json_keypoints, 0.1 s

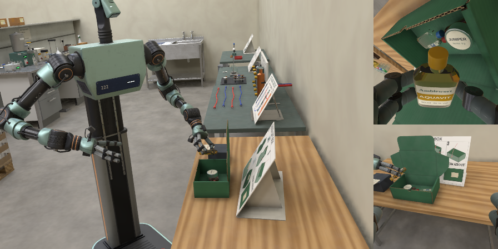R 400 -175 1063, 46 83 -33, 87 -49 -1, 126, tips 0 -75 146, 12 74 147, -12 74 147. L 421 279 921, 78 -23 -58, -6 90 -43, 42, tips 0 30 145, 12 -29 146, -12 -29 147. Base. Camera 1638 -703 1599, -77 55 -32, 60 80 -7
{"right": {"points": [345.4, -274.7, 1102.5, 336.4, -139.8, 1064.0, 464.0, -210.8, 1062.5], "thumb": [0.0, -75.0, 145.6], "index": [11.5, 73.7, 146.7], "middle": [-11.5, 73.7, 146.7]}, "left": {"points": [327.3, 307.2, 990.9, 419.0, 307.1, 907.5, 422.4, 251.5, 934.2], "thumb": [0.0, 29.8, 145.2], "index": [11.5, -28.8, 146.2], "middle": [-11.5, -29.4, 146.6]}, "base": [0.0, 0.0, 0.000]}

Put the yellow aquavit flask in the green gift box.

{"right": {"points": [345.8, -275.0, 1102.3, 336.6, -140.2, 1063.9, 464.3, -211.1, 1062.3], "thumb": [0.0, -74.9, 145.6], "index": [11.5, 73.6, 146.8], "middle": [-11.5, 73.6, 146.8]}, "left": {"points": [375.3, 275.7, 1003.5, 456.9, 269.9, 912.5, 451.8, 224.0, 923.3], "thumb": [0.0, 14.2, 141.2], "index": [11.5, -16.9, 143.3], "middle": [-11.5, -17.4, 144.0]}, "base": [0.2, 0.1, 0.000]}
